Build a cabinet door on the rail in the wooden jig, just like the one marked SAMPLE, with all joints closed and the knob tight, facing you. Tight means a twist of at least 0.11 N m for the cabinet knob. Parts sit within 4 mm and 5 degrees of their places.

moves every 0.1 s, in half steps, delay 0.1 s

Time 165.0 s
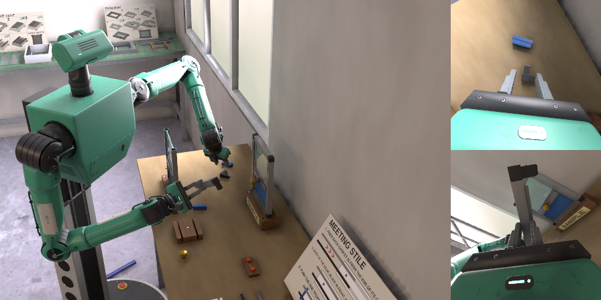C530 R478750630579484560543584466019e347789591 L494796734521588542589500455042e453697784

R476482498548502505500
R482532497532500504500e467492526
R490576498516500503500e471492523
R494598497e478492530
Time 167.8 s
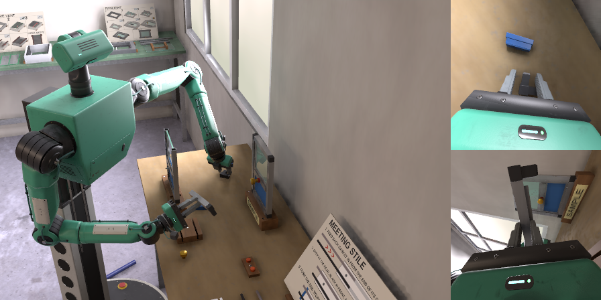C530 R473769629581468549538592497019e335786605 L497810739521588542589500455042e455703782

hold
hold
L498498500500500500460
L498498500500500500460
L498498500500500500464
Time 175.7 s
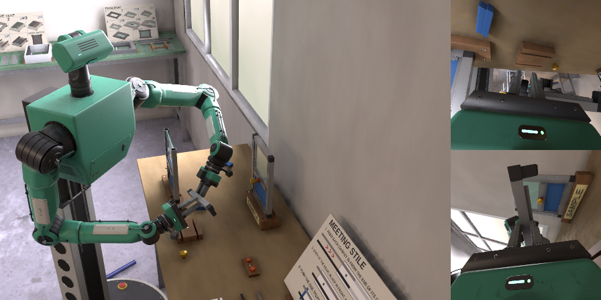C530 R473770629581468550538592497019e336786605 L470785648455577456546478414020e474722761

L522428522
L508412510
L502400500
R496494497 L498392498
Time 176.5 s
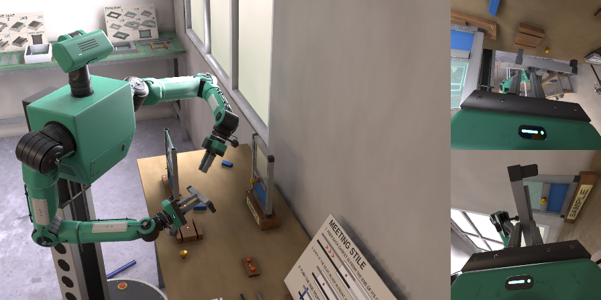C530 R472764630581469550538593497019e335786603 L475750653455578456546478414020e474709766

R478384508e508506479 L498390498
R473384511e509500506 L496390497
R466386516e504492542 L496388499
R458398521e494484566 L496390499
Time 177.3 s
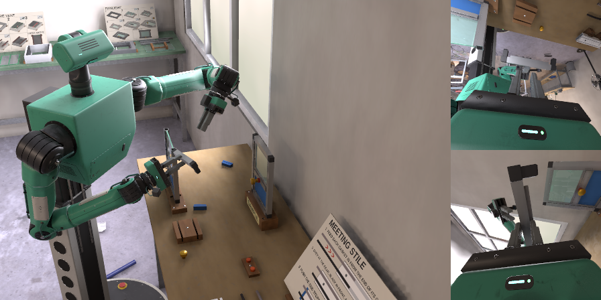C530 R458728637581469549537593497019e327783610 L475705653455578456546478414020e481697760

R472584509e467508394 L497468495
R485566503500500502500e485506426
R493536503e494502464 L498498502
Re498500489
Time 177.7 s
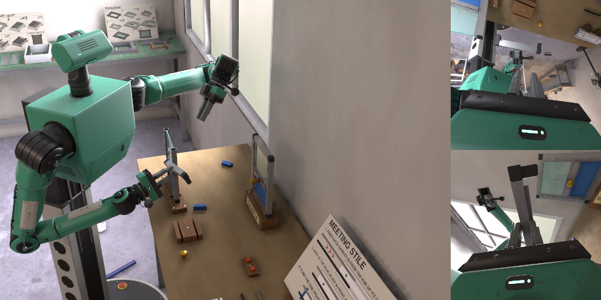C530 R451743639581468550539592497019e318783591 L475697652455578457546478414020e484695758

R496500501
hold
hold
hold
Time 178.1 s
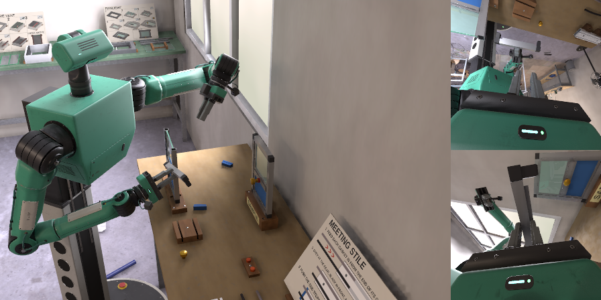C530 R450744640581468550538592497019e318783590 L475697653455578456546478414020e483695758

hold
hold
B498499503
B493497511
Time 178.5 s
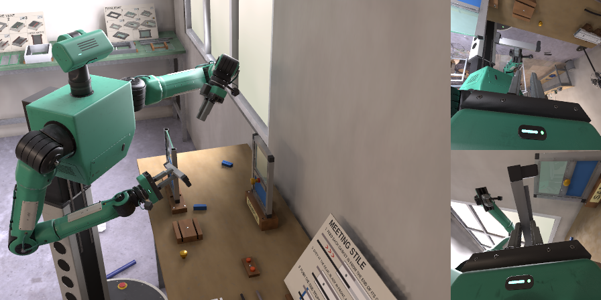C530 R450744640581468550538592497019e318783590 L475697653455578456546478414020e483695758

B485494523
L492496501498498500500 B476491536
B468488547
B462484557
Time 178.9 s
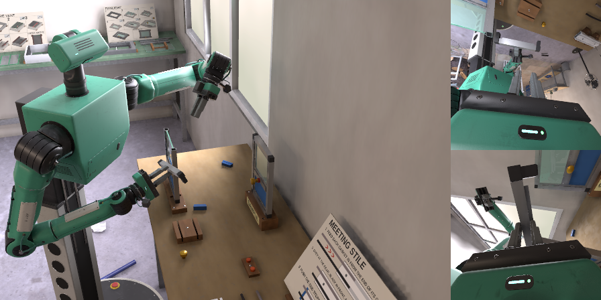C530 R443745647576468556538592500019e315783588 L467697662458577452553478418020e470695766

B457481566
B453479573
B449478578
B448477580
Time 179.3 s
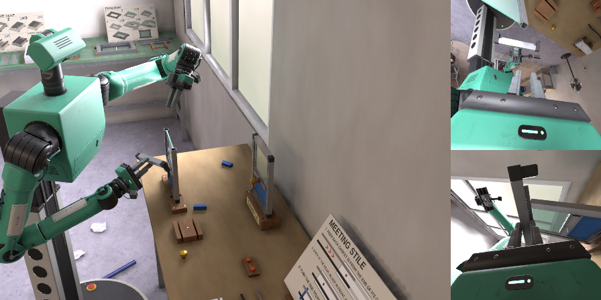C530 R421744662564468570537592508019e308783580 L442697681469577445568478430020e427695784

B447477581
B449477579
B452479574
B456481568
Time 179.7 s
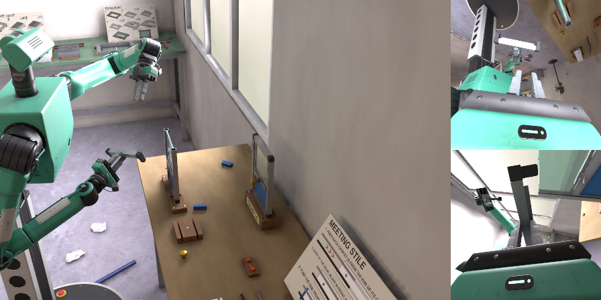C530 R392744674546468583535592516019e301783568 L407697698482577439582477448020e370695794

B461484560
B467486551
B474489540
B482493527
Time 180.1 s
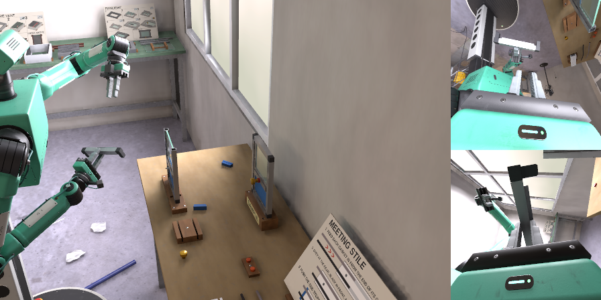C530 R370744679532468589532592522019e298783558 L381697704493577437590477462020e326695793

B490497514
hold
hold
hold
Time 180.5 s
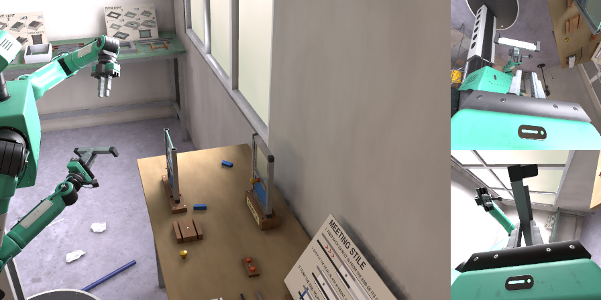C530 R365744679529468590531592523019e297783555 L375697705495577437591478466020e312695791

hold
hold
hold
hold
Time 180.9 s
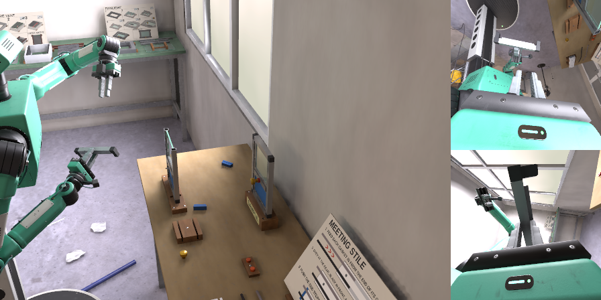C530 R365744679529468590531592523019e297783555 L376697705495577437591478465020e312695791

hold
hold
hold
hold
R503494496502502500500
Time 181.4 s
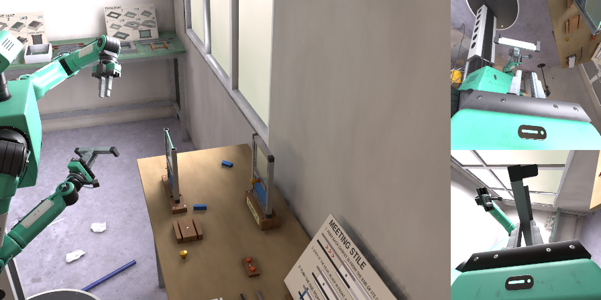C530 R365744679529468590531592523019e297783555 L376697705495577437591478465020e312695791

R520480500506506501500e525510507
R544460502512514502500e555518510
R563450502516518503500e577522514
R563452502515518505500e576520516
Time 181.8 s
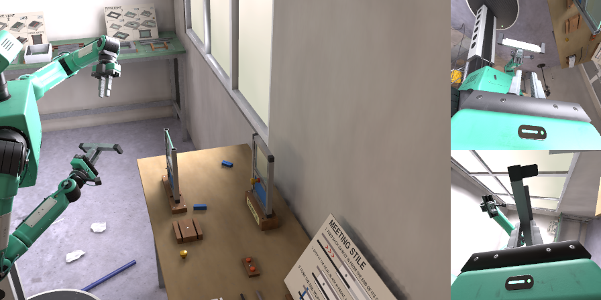C530 R372739680535464586531591526019e302785556 L376697705495577437591478465020e312695791

R547466501511514506500e562514516
R522480500506508503500e535508509
R507492497e513502505
R499496496500502500500
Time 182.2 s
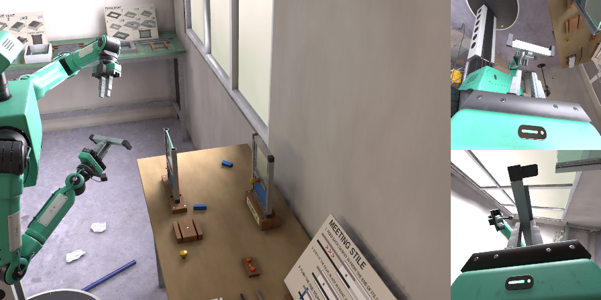C530 R380733680543459581531591529019e315788559 L376697705495577437591478465020e312695791

hold
hold
hold
hold
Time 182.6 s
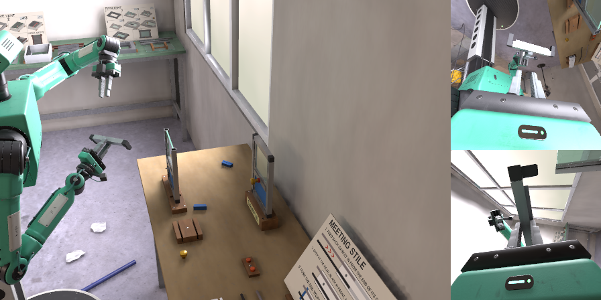C530 R380733680544460580531591529019e315788559 L376697705495577437591478465020e312695791

R498496500
R500494500
R502494502500498500500
R501492504
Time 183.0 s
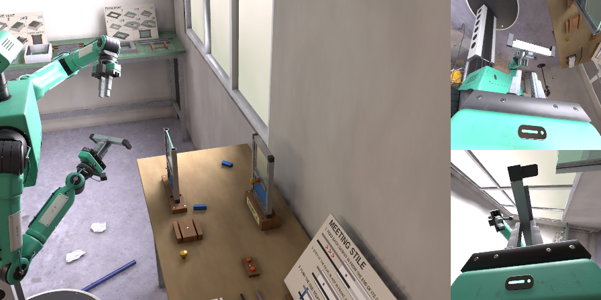C530 R380733681544460580531591529019e316788559 L376697705495577437591478465020e312695791

R503490505498498502500
R503486507
R504486509498498502500
R504484513498496502500
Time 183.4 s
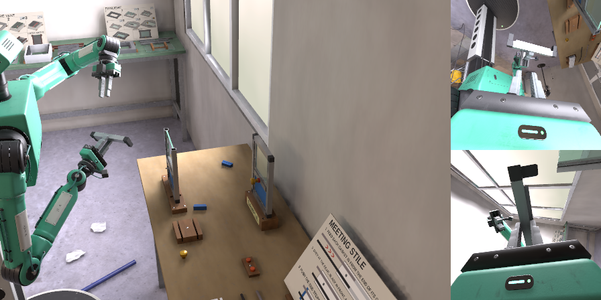C530 R381731683543461582529591528019e326789557 L376697705495577437591478465020e312695791

R503482515498496502500
R505480517497496504500e595490503
R505478519495496503500
R504476523493494503500
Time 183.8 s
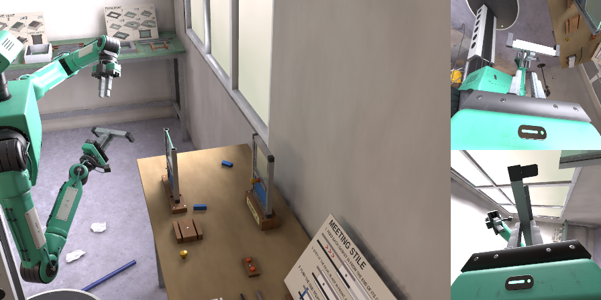C530 R382727687541464584527593527019e342788558 L376697705495577437591478465020e312695791

R503476527493494503500e608474520
R502476531493494505500e611468525
R502478533491494504500e610460531
R502482535491494506500e608454534
